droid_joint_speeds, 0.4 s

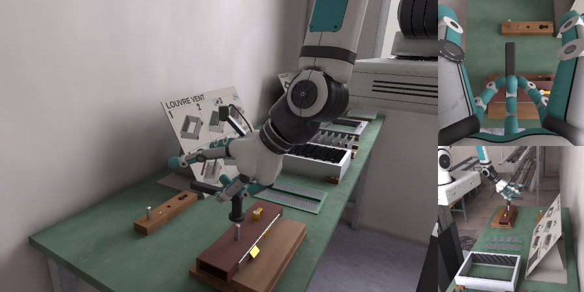R joints -81 42 126 -94 36 -55, 276 416 154, 61 11 -78, -52 -69 -51, 80, tips 0 -113 134, 103 -33 136, 11 11 144, 9 -12 120, -15 -7 145. Torso joints 883. Base. Camera -66 808 423, 63 -70 -32, -74 -67 1

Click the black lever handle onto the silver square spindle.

[-0.03, 0.03, -0.01, -0.01, 0.02, 0.06, 0.59, 0.000, 0.000, 0.000, 0.000, 0.000, 0.000, 0.000, 0.000, 0.000, 0.000, 0.000, 0.000, 0.000, 0.000, 0.000, 0.000, 0.000, 0.000, 0.000]
